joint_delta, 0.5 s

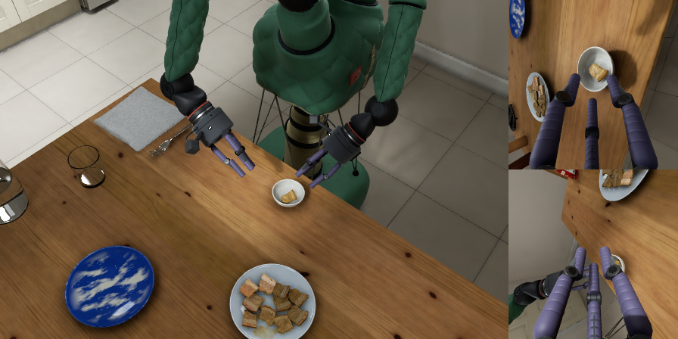R joints 93 12 17 111 77 62 60, 220 -605 181, 85 0 -53, -32 -79 -52, 23. L joints -50 73 17 66 56 36 35, 298 -461 77, -35 -62 -70, -58 73 -35, 42. Torso joints 211. Camera 672 -1105 1000, -41 48 -78, 76 65 0

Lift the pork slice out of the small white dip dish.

L445524541466648386490497
